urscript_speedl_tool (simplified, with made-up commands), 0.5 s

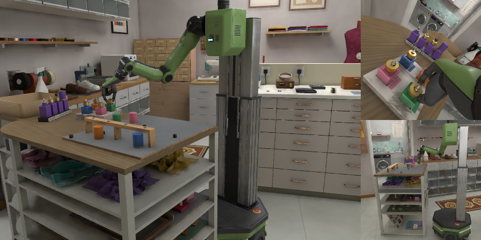R -400 288 1692, 0 100 -1, -99 0 12, 5, tips 8 33 124, 22 61 125, 7 45 70, -10 42 62. Base. Camera 1260, 0 24 97, 100 2 0

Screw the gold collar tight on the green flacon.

speedl(in_tool([0.000, 0.000, 0.000, 0.00, 0.00, 0.00]), a=5)
rq_move(210)
set_thumb([-0.003, -0.037, 0.005])
set_index([-0.009, 0.038, 0.010])
set_middle([0.000, 0.000, 0.000])
set_ring([0.000, 0.000, 0.000])
set_base([0.000, 0.000, 0.000])
